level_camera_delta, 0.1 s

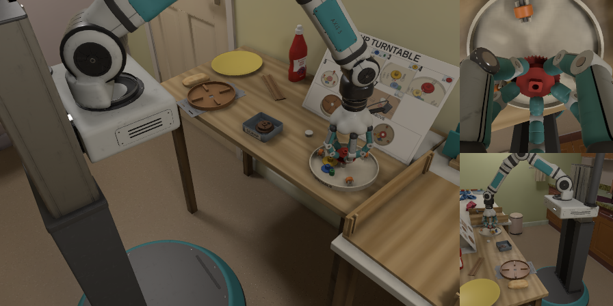R 266 712 814, 0 100 0, -63 0 -78, 37, tips 0 -27 145, 25 -8 145, 15 21 144, -16 22 145, -27 -9 145. Camera 773, -4 65 76, 100 7 0

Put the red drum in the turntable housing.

R501505500500500500485t500514493i482505492m490487492r511481489l519509490
